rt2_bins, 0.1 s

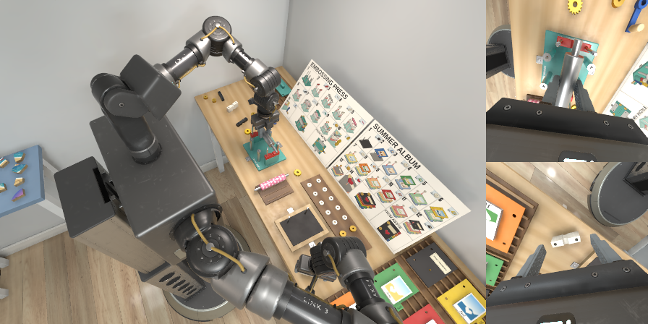R 317 -389 80, 0 0 -100, -66 75 0, 86. L 510 164 137, -1 0 -100, 99 -11 -1, 29. Base. Camera 67 -413 1027, 27 47 -84, 84 -54 -4

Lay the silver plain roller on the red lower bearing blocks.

0 128 128 128 128 128 128 56 128 128 118 128 128 128 255 128 128 128
